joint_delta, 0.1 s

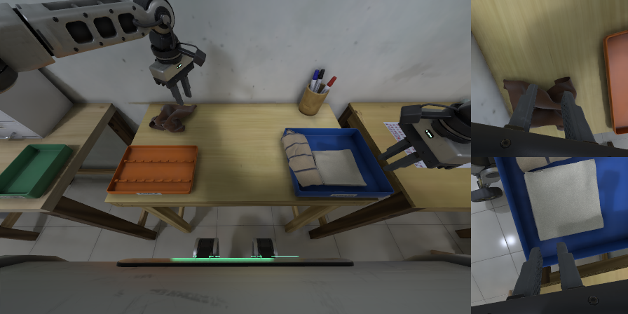R joints 111 96 -112 125 90 -84 -60, 316 -375 120, 7 9 -99, 100 -1 7, 20. L joints 94 30 -96 74 -88 84 -74, 552 165 134, 7 -1 -100, -88 48 -6, 32. Torso joints 335. Base. Head 0 56. Camera 111 0 446, 56 0 -83, 0 -100 0

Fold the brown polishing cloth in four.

R500500499500499501500500 L484502491500450437536500 B500500500 E499499
